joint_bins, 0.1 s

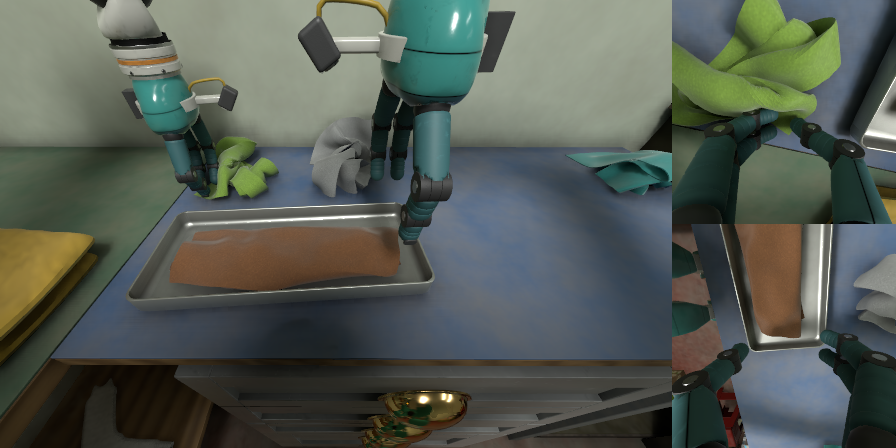R joints 82 42 -72 110 83 -89 82, 383 -60 912, 0 0 -100, 100 4 0, 79, tips 0 -49 146, 12 48 147, -12 47 147. L joints 102 48 -120 84 112 -50 56, 512 207 841, 1 0 -100, -98 -20 -1, 13, tips 0 16 145, 12 -14 146, -12 -15 147. Torso joints 486. Base. Head 0 43. Camera 191 0 1048, 73 0 -68, 0 -100 0

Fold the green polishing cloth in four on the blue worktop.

128 128 128 128 128 128 128 160 128 128 128 128 128 128 128 128 128 129 129 127 131 125 131 131 52 128 135 128 128 122 128 128 121 128 128 128 128 128 128 128
